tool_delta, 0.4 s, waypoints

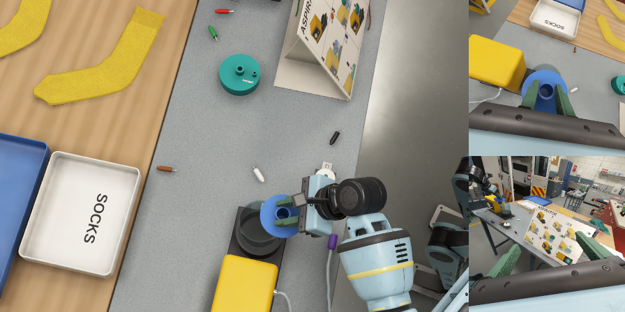R 572 1264 1024, -92 29 -26, -36 -39 85, 110. L 87 1430 436, -65 76 8, 11 0 99, 31. Base. Camera 1638, -1 93 37, 100 1 0

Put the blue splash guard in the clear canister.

R500500500 L522500540500500500495 B500500500
